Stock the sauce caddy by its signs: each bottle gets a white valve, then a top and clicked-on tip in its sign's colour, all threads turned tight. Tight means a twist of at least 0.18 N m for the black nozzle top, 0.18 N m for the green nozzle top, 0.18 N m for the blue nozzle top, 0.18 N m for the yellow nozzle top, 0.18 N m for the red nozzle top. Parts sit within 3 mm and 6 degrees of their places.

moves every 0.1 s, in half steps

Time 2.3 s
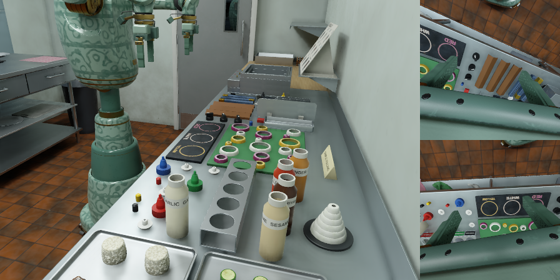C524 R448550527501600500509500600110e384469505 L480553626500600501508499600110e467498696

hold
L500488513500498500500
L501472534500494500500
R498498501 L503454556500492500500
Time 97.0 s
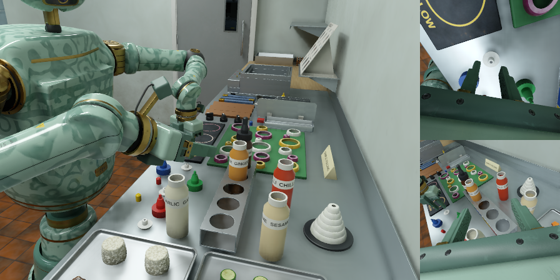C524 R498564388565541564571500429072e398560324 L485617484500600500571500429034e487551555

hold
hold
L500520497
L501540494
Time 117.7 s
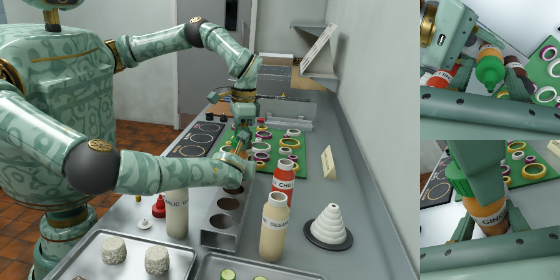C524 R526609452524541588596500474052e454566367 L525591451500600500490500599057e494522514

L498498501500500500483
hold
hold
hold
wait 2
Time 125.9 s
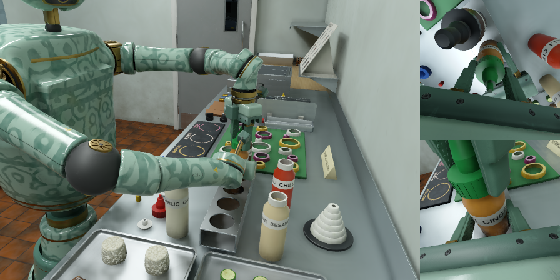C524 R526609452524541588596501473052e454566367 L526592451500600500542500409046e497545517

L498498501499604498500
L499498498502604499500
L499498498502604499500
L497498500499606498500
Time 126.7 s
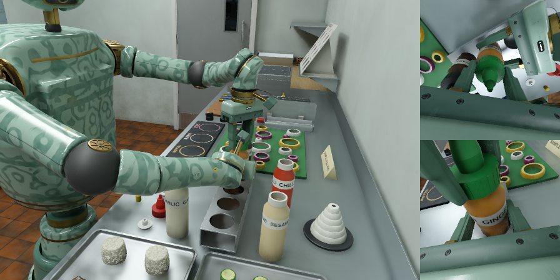C524 R527609452525541588596500472053e454566366 L526592451500600500413500451047e496556514

L500500500500526500500
L498500501
hold
L498500501500500500504
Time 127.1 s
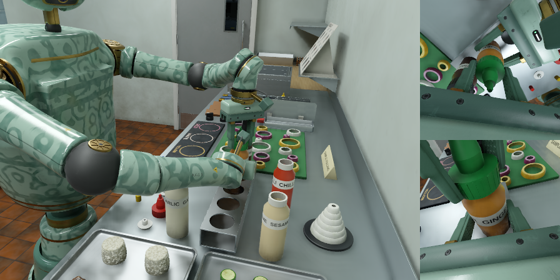C524 R526609452524541588596500473053e454566367 L526592451500600500408500461046e496557513

hold
R497498500500498500504
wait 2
L498500501500514500500
L498500501500526500500
L500500500500522500500
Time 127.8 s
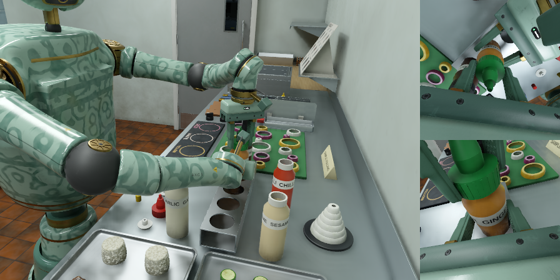C524 R527609452525541588596500473053e454566367 L525592451500600500405500468046e496557513

hold
hold
L498500501
R497498500500498500519 L498500501500502497514
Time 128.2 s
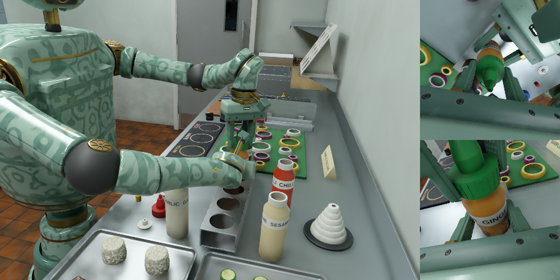C524 R527609452525541588596500473053e454566367 L526592451499600500404499471046e496558513

hold
L498498501500502500500
hold
R498498501
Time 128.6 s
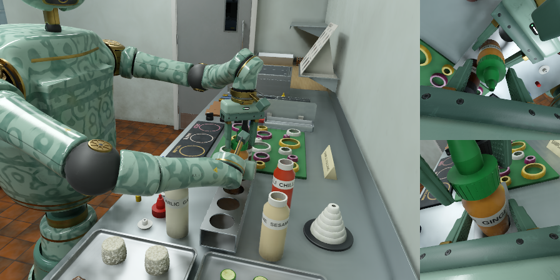C524 R526609452524541588596500474073e454566367 L526592451500600500404500472060e496558513

L499500498
R498498497 L499496498
R493490478 L500474500
R488476459 L498446501
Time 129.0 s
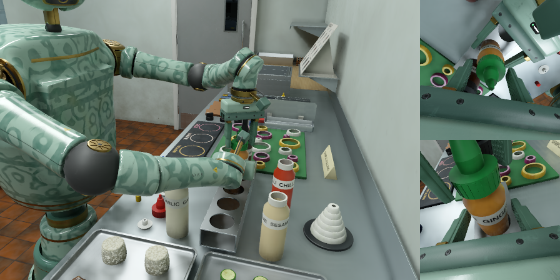C524 R526608450524541588596501474072e454565365 L526590451500600500404500472060e496556513

R485460448493504500500 L492424506
R487448450485508504500 L483416518
R496446458476512508500 L467438546e503440556
R506454462471514512490 L448470573
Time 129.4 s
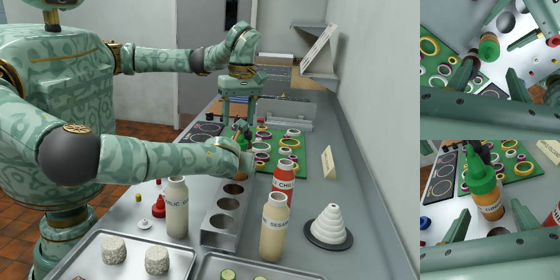C524 R524598440527550582595500468072e451552356 L522575455501600500404501472060e497544519

R516468452469516512500 L436490587
R521480439471516512500 L433494587
R521484429471516512500 L433498584
R520484427471516515500e499424518 L436506581
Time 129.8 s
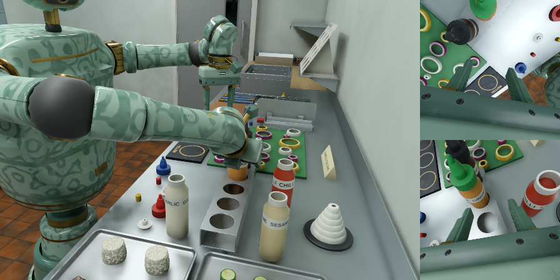C524 R528593428531568566590500457062e451535356 L509574472501600499404501472060e493541540

R519482430471518515500e501428524 L448528570
R518482431471518515500e504444525 L462550552
R520484427471516517500 L476560528
R520484427473516518500 L490550510
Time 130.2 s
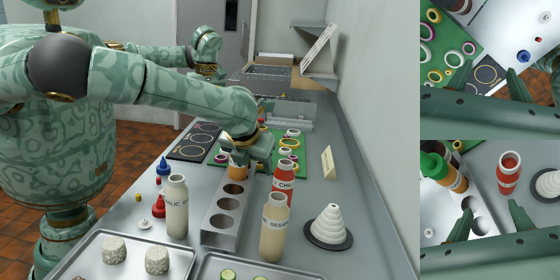C524 R532589412530583547584500446062e452523361 L500582484500600499404500472060e488547552

R518482428473516518500e514482532 L497530502
R517482429473516518500e517496529
R517480429475516519500e520510530
R517480429475516519500e524516537 Le500498500
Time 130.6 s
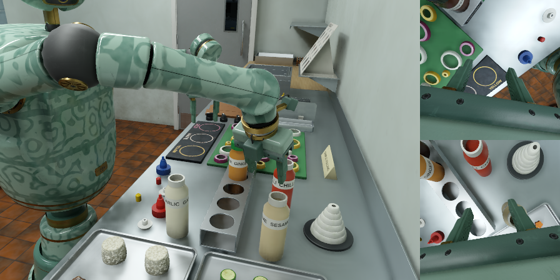C524 R536585397523594527577500436062e454521367 L500586484500600500404500472060e488550553

R514486436477516520500e526524543 Le500502500
R512486450482512516500e525526546
R505492474490506510500
hold
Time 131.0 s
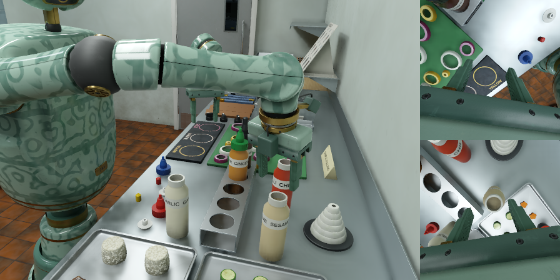C524 R539582386513598514571500429062e459525375 L500586484500600500404500472060e488550553

hold
hold
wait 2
R498500501
hold
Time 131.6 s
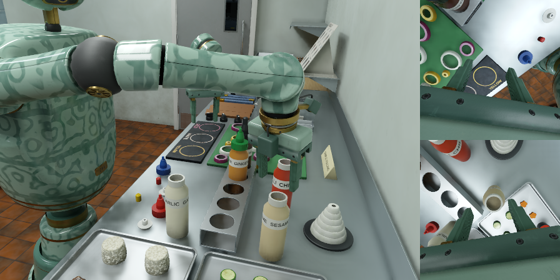C524 R539583386513598513571500429062e459525376 L500586484500600500404500472060e488550553

hold
hold
R500514497
R502528493
R502536493
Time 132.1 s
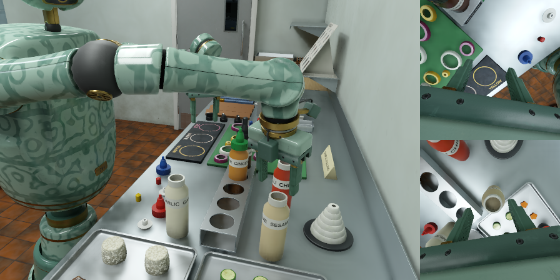C524 R539586386513598514571500429062e460527375 L500586484500600500404500472060e488550553

R503536498
R503530500
R501526502
R501516502
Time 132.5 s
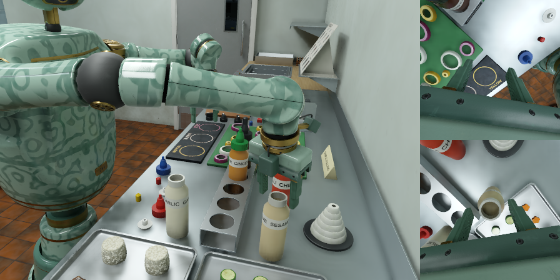C524 R540592385513598514571500429062e460532376 L500586484500600500404500472060e488550553

R498506501
hold
R497498500499500498470
hold
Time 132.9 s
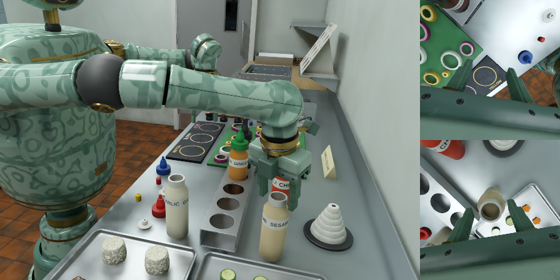C524 R539593386513598513571500429045e460532375 L500586484500600500404500472060e488550553

R500498500
hold
hold
R498498501500500500494
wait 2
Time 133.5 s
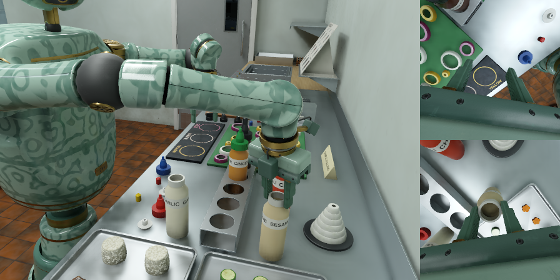C524 R540593386514598513571500429038e460532375 L500586484500600500404500472060e488550553

R498474501
R498446504500498500500
R492420519502494499500
R482414539500490500500
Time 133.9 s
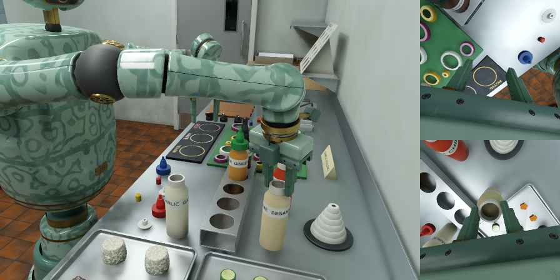C524 R539584387513598514572500431038e460527376 L500586484500600500404500472060e488550553

R473428563500488500500
R464452585500486500500
R461472598502486499500
R460480599500486500500
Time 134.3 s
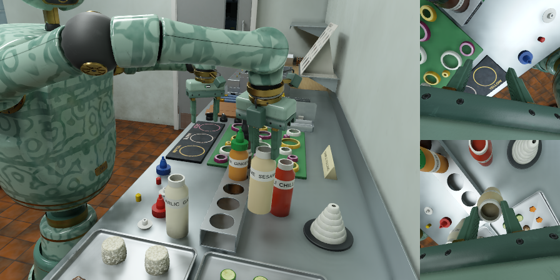C524 R533574404512598514578499438038e456516376 L500586484500600500404500472060e488550553

R458484600500486500500
R458486600500484500500
R460490596501486502500
R465500582501488502500
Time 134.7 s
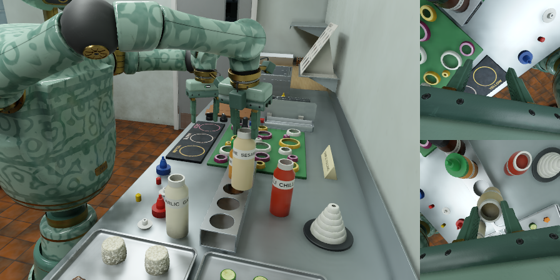C524 R524572424510598515584500446038e456511381 L500586484500600500404500472060e488550553

R475516557
R487528525502496499500
R495522506e503506500
Re500498503
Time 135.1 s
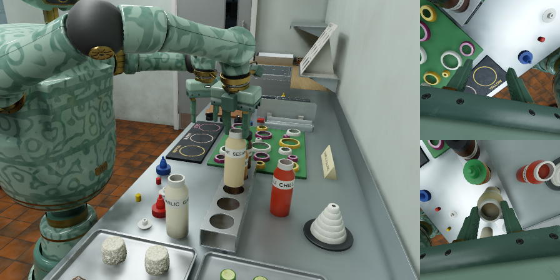C524 R521576432510598517586500449038e456512383 L500586484500600500404500472060e488550553

hold
hold
hold
L499500498
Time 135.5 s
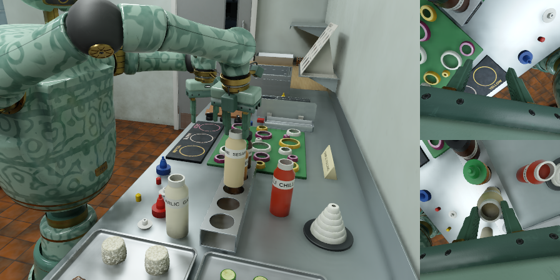C524 R521576432510598517586500450038e456511384 L500586484500600500404500472060e488550553

R499498498
R499498498
hold
hold
R499502498
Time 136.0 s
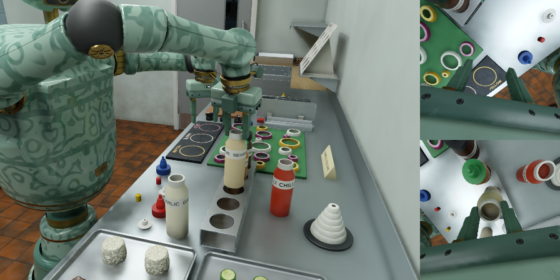C524 R521577432510598517586500450038e456511383 L500586484500600500404500472060e488550552

R502508499
R500514500
R498518501
R497518500
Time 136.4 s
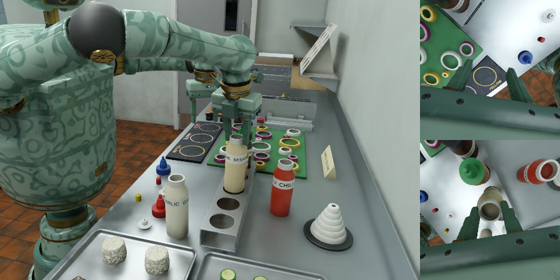C524 R522580432510598516586500450038e457513383 L500586484500600500404500472060e488550552

R497516500
R497510500
hold
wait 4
R498494501
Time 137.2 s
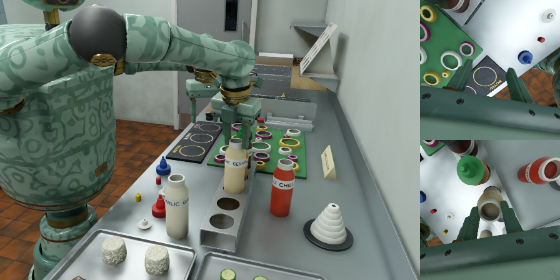C524 R522583432510598517586500449038e457514383 L500586484500600500404500472060e488550552

hold
hold
hold
R500512500
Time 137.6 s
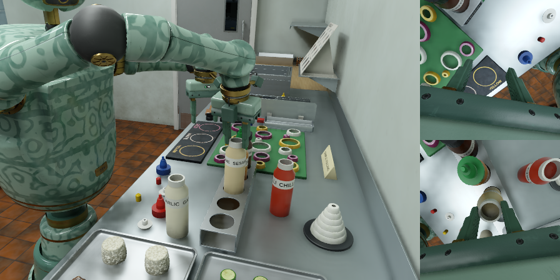C524 R522582432510598517586500450038e457514383 L500586484500600500404500472060e488550552

R498528501
R497538500
R497536500
R497526500
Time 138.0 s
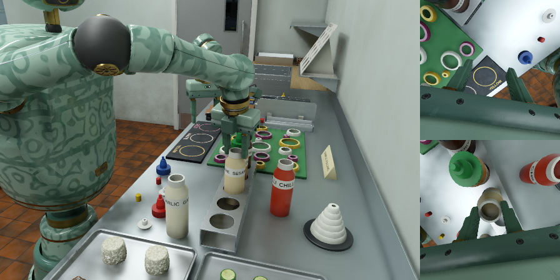C524 R522590432510598517586500449038e459518382 L500586484500600500404500472060e488550552

R497516500
hold
R497500500
hold
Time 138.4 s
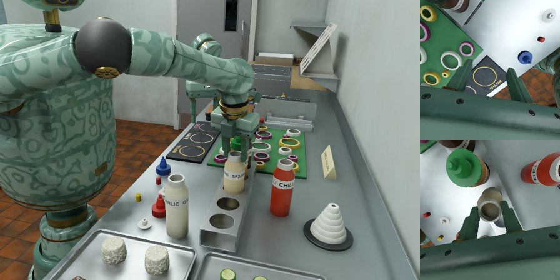C524 R522592432510598516586500450038e459519382 L500586484500600500404500472060e488550552

hold
R500502500498500501518
hold
R497500500500500500500
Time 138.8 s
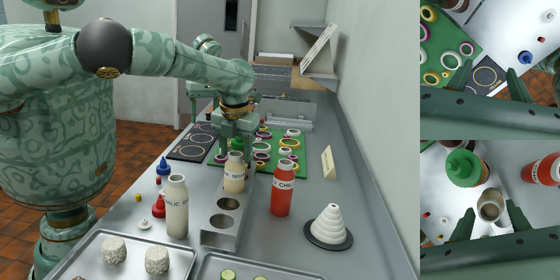C524 R522592432510598516586500450056e459519383 L500586484500600500404500472060e488550552

R497498500
R500494500 L502496503
R500474500 L515492519497498500500
R498450501 L530484540493494498500
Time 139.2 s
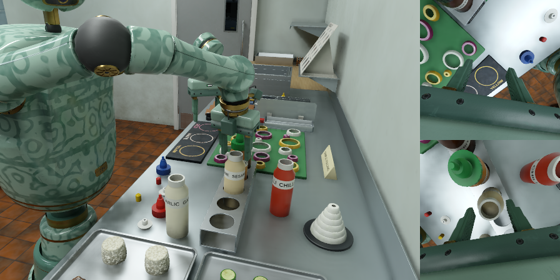C524 R522589432510598516586500449056e459518383 L502585486500600498404500471060e487550554

R492424503 L546476560489492496500
R479414506 L557470575488490494500
R450434513 L561468579488490494500
R426460519 L562468578489490496474
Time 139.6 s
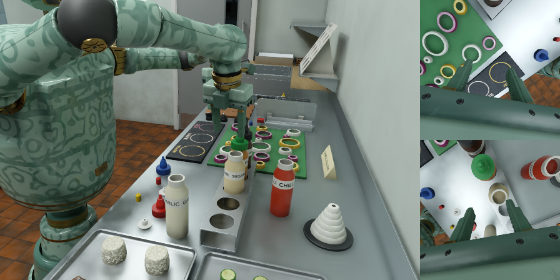C524 R514574434510598516586499449056e454509381 L514579502504599489406500465060e480550565

R426478519 L564468580489488496500
R443486514 L564468580488488494500
R469494509 L564470580487488493500
L565470579487490493500
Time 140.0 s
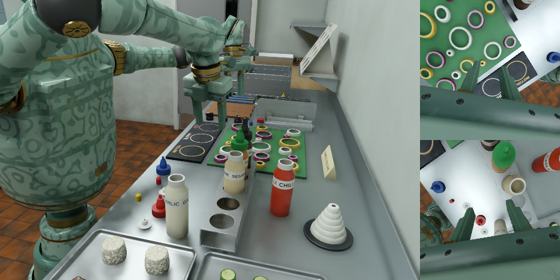C524 R505572436510598516586499449056e450503377 L527573519509598480410500457034e474550572

R498500501 L565468579488490494500
L562468574490490493500
L549474561492490493500
L534482544494492495500
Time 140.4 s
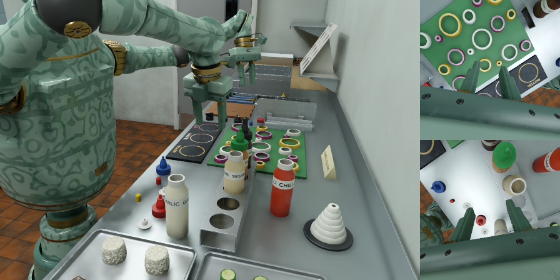C524 R505572436510598516586500450056e450503377 L539567534514595474413499451034e473549573

L520490523
L508494507
hold
hold
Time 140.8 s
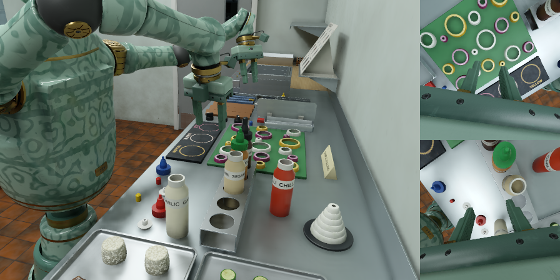C524 R505572436510598516586500450056e450503377 L541566536515595473413500450034e473548573

hold
hold
L499500498
hold
hold
L499498498
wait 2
B500501500
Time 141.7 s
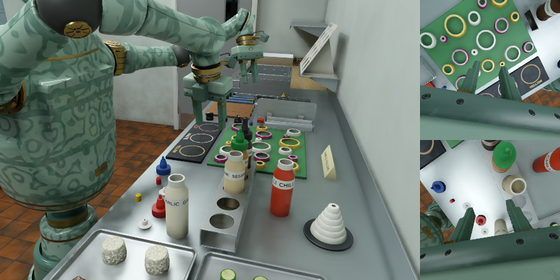C524 R505572436510598516586500450056e450503377 L541566535515595473413500450034e473548573

B500505500
B500511500
B500517500
B500522500
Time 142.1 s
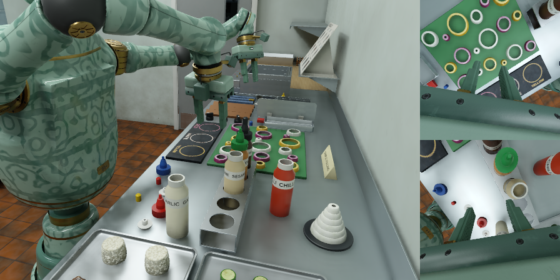C524 R506572440510598517586500450056e451503381 L542566539515595473413500450034e474548577

B500527500
B500532500
B500537500
B500542500
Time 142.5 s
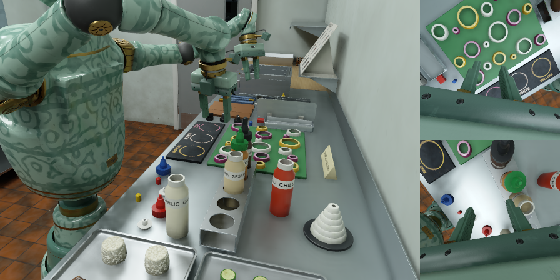C524 R509572453510598517586500450056e454503394 L545566552515595473413500450034e478548589

B500545500
B500548500
B500551500
B500553500
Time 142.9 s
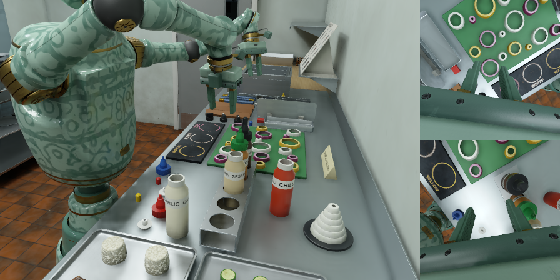C524 R514572472510598516586500450056e460503413 L551566571515595473413500450034e483548609

B500555500
B501555500
B501556500
B500555500
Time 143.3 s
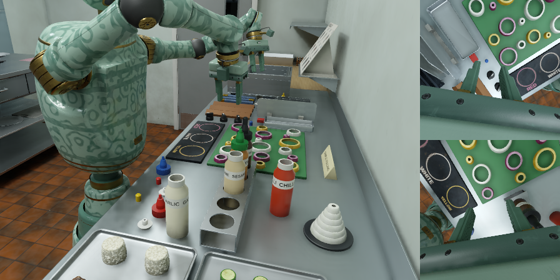C524 R521572495510598516586500450056e466503436 L557566594515595473413500450034e489548631

B500555500
B500555500
B500551500
B500548500
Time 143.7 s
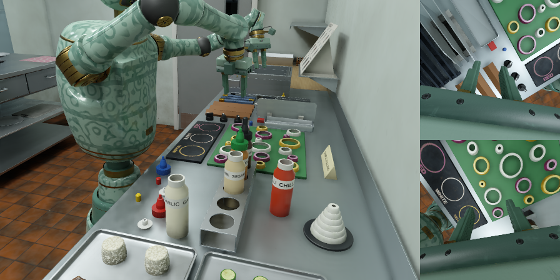C524 R527572518510598516586500450056e472503458 L563566617515595473413500450034e495548653

B500546500
B500542500
B500537500
B500533500
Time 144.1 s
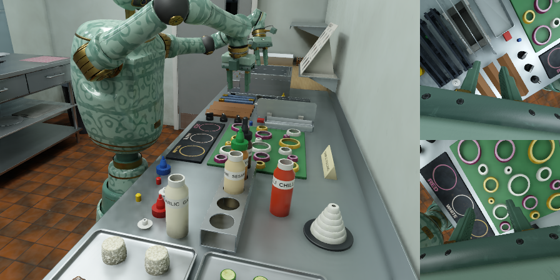C524 R532572535510598516586500450056e477503475 L568566634515595473413500450034e500548671

B500528500
B500523500
B500518500
B500512500
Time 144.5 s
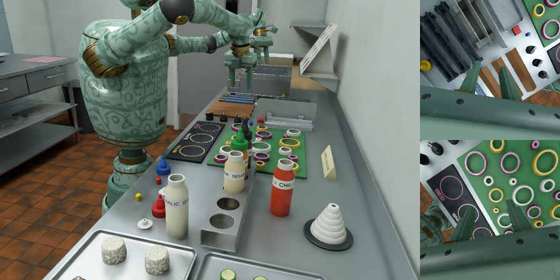C524 R534572545510598516586500450056e479503485 L570566644515595473413500450034e503548681

B500506500
hold
hold
hold
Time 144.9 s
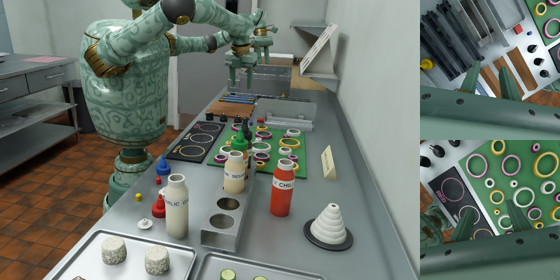C524 R535572546510598516586500449056e480503486 L571566645515595473413500450034e503548682

hold
R500500500500502500500 L498500497500498500500
R507506500503514498500 L496504478499490498500
R514510499505526496500 L493508455496482498500
